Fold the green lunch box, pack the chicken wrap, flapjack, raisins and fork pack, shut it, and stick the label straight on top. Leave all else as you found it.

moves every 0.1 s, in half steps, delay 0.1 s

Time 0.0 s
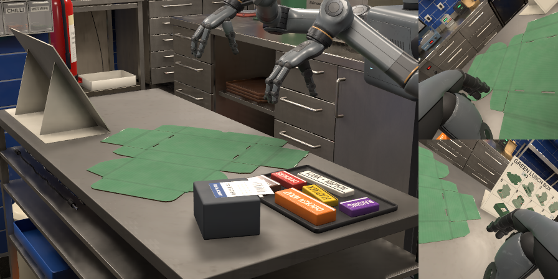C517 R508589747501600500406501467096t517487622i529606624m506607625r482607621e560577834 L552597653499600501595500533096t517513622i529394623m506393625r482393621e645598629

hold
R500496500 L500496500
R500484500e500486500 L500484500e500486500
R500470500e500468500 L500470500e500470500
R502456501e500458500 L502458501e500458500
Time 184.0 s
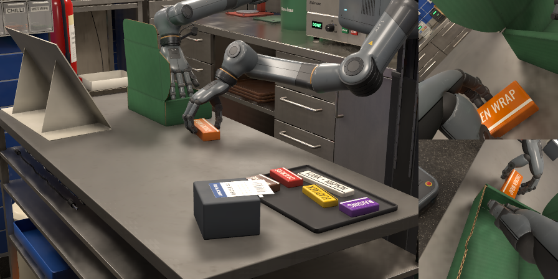C517 R478623773492597525527526407028t558603574i533642597m506653601r479641602e543550830 L497634711500600500595500531058t517491624i527417624m506416624r484416621e597590669

L502500501t500496500i500505500m500505500r500505500
Lt500496500i500500501m500505500r500505500
Lt500496500i500499500m500505500r500505500
Lt500501500i500501500m500499500r500505500
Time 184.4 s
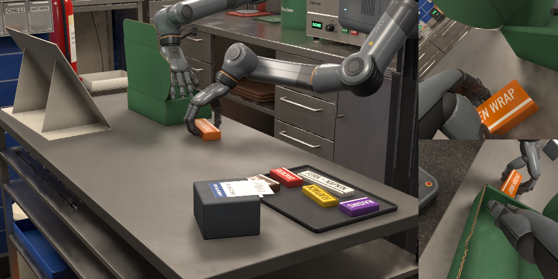C517 R478623773492597525527526407028t558603574i533642597m506653601r479641602e543550830 L498635711500600500595500531049t517487624i526421625m506422624r485422621e598590669

Lt500496500i500503500m500500499r500500501
Lt500491499i500505499m500501499r500501500
Lt500490499i500505499m500502500r500502500
Lt500491499i500506499m500503500
Lt500491499m500504500
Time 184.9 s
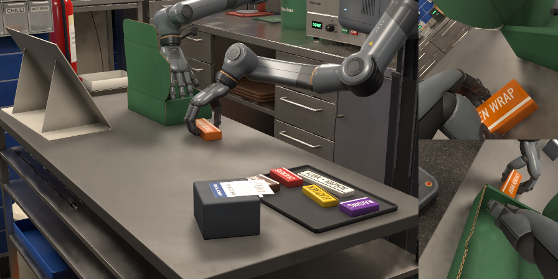C517 R478623773492597525527526407028t558603574i533642597m506653601r479641602e543550830 L498635711500600500595500531046t517485624i526423624m506423624r485424621e598590669

hold
L500494500m500503500
L500464500
L502434495
L512428479
R501498498 L521442461501500498500
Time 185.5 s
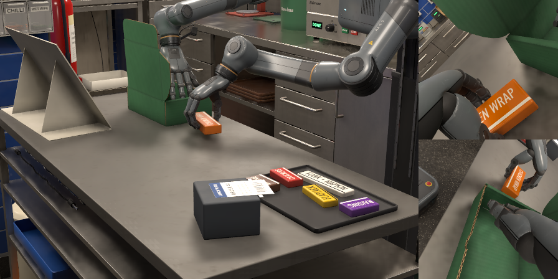C517 R478623773492597525527526407028t558603574i533642597m506653601r479641602e543550830 L497630711500600500595500531046t517485624i526423624m506423625r485424621e597589668

R505500489 L534462438
R509500480 L542474420502500496500e545500443
R517500471 L548478412502498496500e551498439
R521500461500504500500e497496497 L548478412
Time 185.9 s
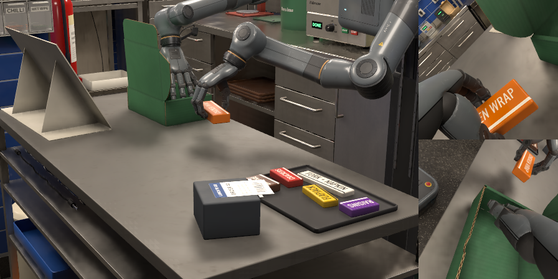C517 R478623771493597525527526407028t558603574i533642597m506653601r479641602e543551830 L504619698501600501595498531046t517485624i526423624m506423625r485424621e604589659

R527500453500506500500 L549480414500498496500
R532498447500506500500 L549480414
R536500444500504500500 L548480412502498496500
R534500443500504500500 L548480412502498496500
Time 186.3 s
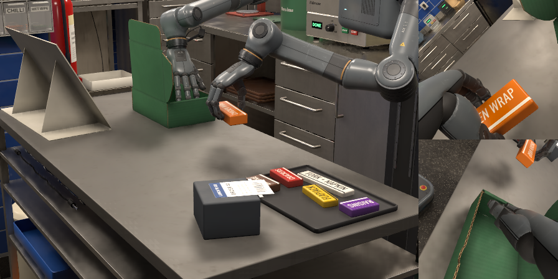C517 R484623761494597525524526407028t558603574i533642597m506653601r479641602e542551829 L515615679503600501594497533046t517485624i526423624m506423625r485424621e616588647

R534500443500506500500 L548480412
R533500445500506500500 L547480414500498496500
R533498445499506502500 L544480419
R534498443499506502500 L539482427
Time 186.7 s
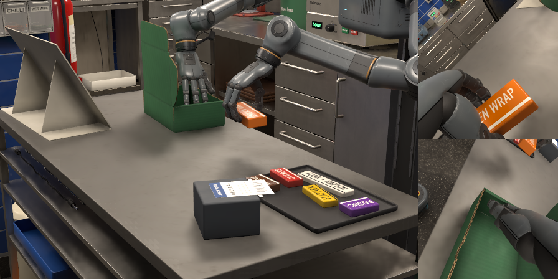C517 R491624749495596526520526406028t558603574i533642597m506653601r479641602e541553826 L525611660505600502594494534046t517485624i526423624m506423625r485424621e629585639

R533500445500506500500 L524490456501500498500
R533500445498504499500 Le507490490
R533500445498504499500e491506476
R533500445500506500500e490504474
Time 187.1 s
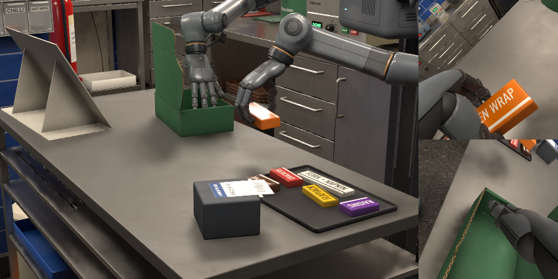C517 R498623738495596526517527405028t558603574i533642597m506653601r479641602e540555821 L531609650506600503594493534046t517485624i526423624m506423625r485424621e636582635

R533500445500506500500
R536500444500506500500
R536500444500504500500
R533500445497504501500
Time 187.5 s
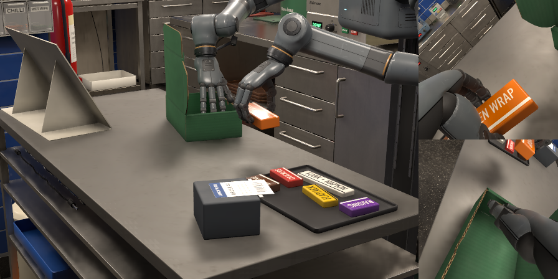C517 R506623725497596526512527404028t558603574i533642597m506653601r479641602e538557815 L530609650507600502594493534046t517485624i526423624m506423625r485424621e636582635

R533500445497506501500 L500498500
R533500445500506500500
R533498445500506500500
R532498447500506500500
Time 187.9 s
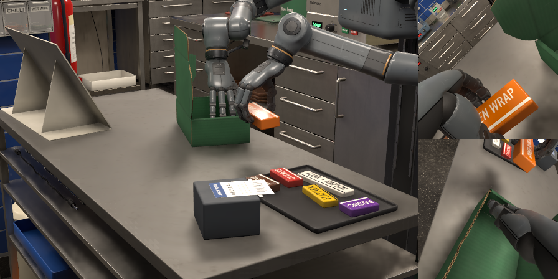C517 R513623713498597526508526404028t558603574i533642597m506653601r479641602e537560807 L530609650507600502594493534046t517485624i526423624m506423625r485424621e636582635

R521500468
hold
hold
hold
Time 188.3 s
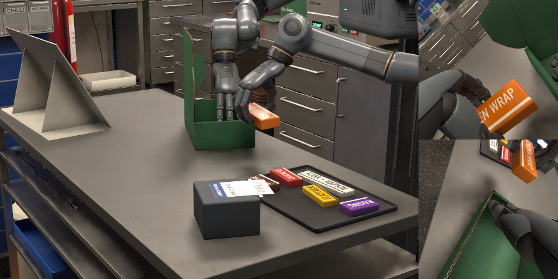C517 R518623705498596527506527404028t558603574i533642597m506653601r479641602e537561802 L530609650507600503594493534046t517485624i526423624m506423625r485424621e636582635

hold
hold
L503500499
hold
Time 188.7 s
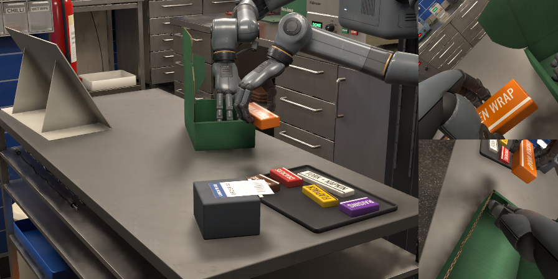C517 R518623705498596526506526404028t558603574i533642597m506653601r479641602e537561802 L530609650507600502594493534046t517485624i526423624m506423625r485424621e636582635

hold
hold
R504500526500524500500
R507500549500548500500 L500498500
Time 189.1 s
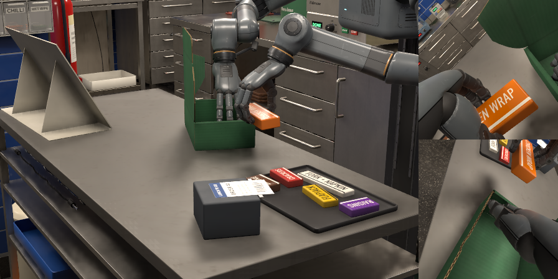C517 R518623706498596526506526404028t558603574i533642597m506653601r479641602e537561802 L531609650507600502594493534046t517485624i526423624m506423625r485424621e636582635

R506500555500558500500
R501502548499560502500 Lt501491499m500503499r500503499
R497504542500568500500
R494506539500576500500
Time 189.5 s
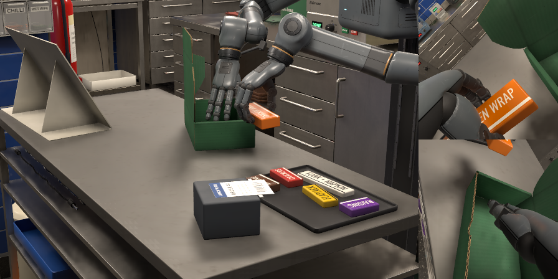C517 R519624717510597524462526411028t558603574i533642597m506653601r479641602e541564814 L531609650507600502594493534046t517486624i526423624m506424624r485424621e636582635

R494506534500574500500e520518524
R493506532500568500500e517516516
R488504527500554500500e513514510
R484504521500538500500e508508506
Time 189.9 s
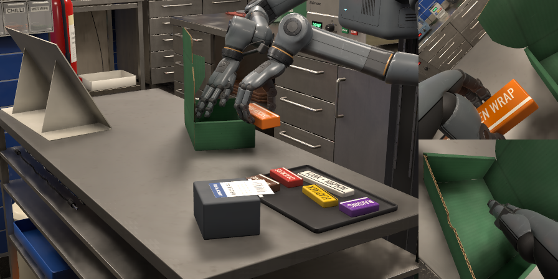C517 R517625723520597517426526438028t558603574i533642597m506653601r479641602e546568820 L531609650507600503594493534046t518486624i526423624m506424624r485425621e636582635

R475502513500514500500
R466500507500496500500
R461500505500488500500
R460498506500486500500
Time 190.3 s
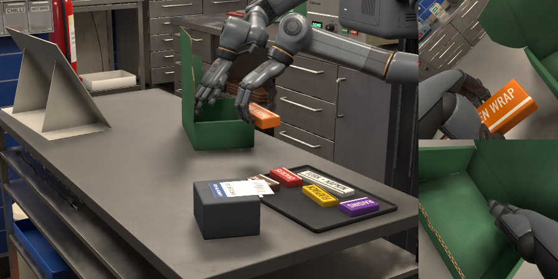C517 R511625726522597514418526449028t558603574i533642597m506652601r479641602e546568820 L531609650507600502594493534046t518486624i526423624m506424624r485425621e636582635

R460498506500486500500
R462500507500488500500
R462500507499488502500
R464500506499488502500
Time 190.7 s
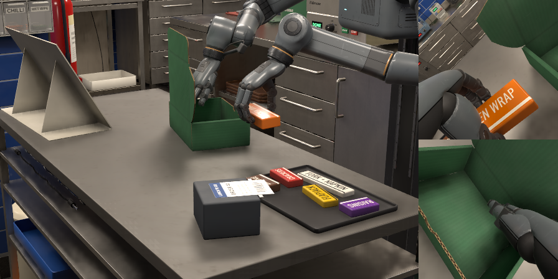C517 R503625728521596516424526441028t558603574i533642597m506652602r479641602e544566820 L531609650507600502594493534046t518486624i526423624m506424624r485425621e636582635

R477498503
R491498500500498500500
hold
hold
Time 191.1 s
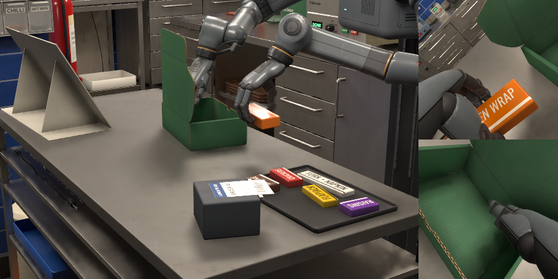C517 R498625728520597517426526438028t558603574i533642597m506652602r479641602e543565819 L531609650507600502594493534046t518486624i526423624m506424624r485425621e636582635

R533472510496494505500
R564446519492488508500 L498498504
R574438535491484511500 L489496515
R570448550489480510500 L474496530
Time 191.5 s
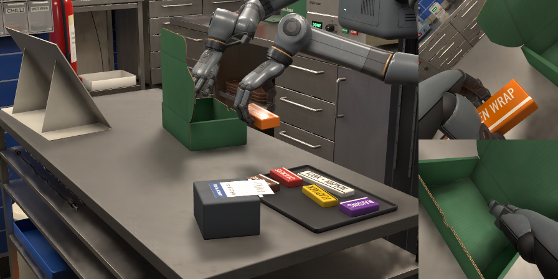C517 R507618731515598514429520432028t558603574i533642597m506653601r479641602e545563825 L530609650507600503594493534046t518486624i526423624m506424624r485425621e636582635

R555474579487474510500e559448605 L457500547500498500500
R536498601485468509500e574424614 L445500561
R519506605479468497500e571402597 L443500573497498501500
R506502595476472485500 L451500577
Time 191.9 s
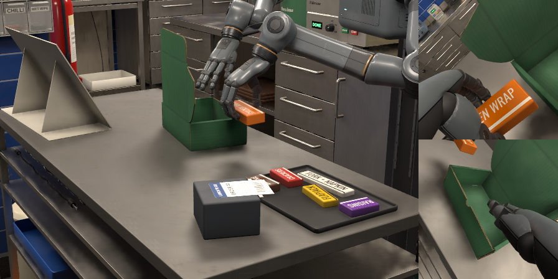C517 R517614748506600505443508418028t558603574i533642597m506653601r479641602e557553846 L520609661507600503593493535046t518486624i526423624m506424624r485425621e625583638

R494498574476478476500 L464500567498500504500
R487496555476484470500e514464513 L473502556t499490499i500504500m500503499r500501500
R483494543477486468500e510506507 L478504549501500503500
R481496548474484465500e503542497 L475502561500500504500
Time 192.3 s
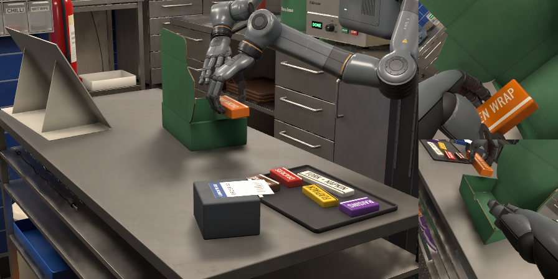C517 R516613762523597489457501410028t558603574i533642597m506653601r479641602e565536856 L513610675505600501593494535046t517486624i526423625m506424624r485425621e613585645

R479496558468482458500e496556489 L470502578
R480496559467482455500e487564479 L466500588498500504500
R481496553471482461500e478560471 L464502587498500504500
R490498533481488474500 L466506581498500504500
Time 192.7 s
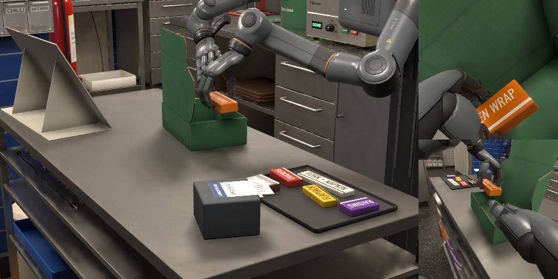C517 R512612773551582475468491406028t558603574i533642597m506653601r479641602e565547854 L506610692503600501594497535046t517486624i526423625m506424624r485424621e604586653

R497498512 L469510574500500504500
L478526556500500504500
L482546536
R503500499501500498500 L488564517
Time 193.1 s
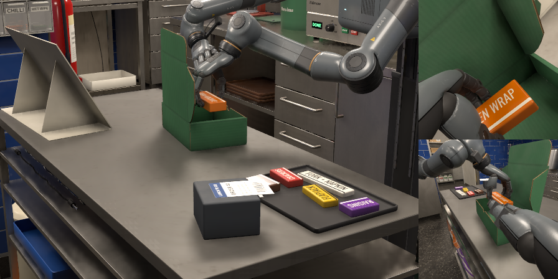C517 R511611776558576472470488405028t558603574i533642597m506653601r479641602e563552851 L500613705501600500593499535046t517486624i526423625m506424624r485424621e596586663

L492574503e508508506
L495568496e508508501
L498552495e508506501
L500534500
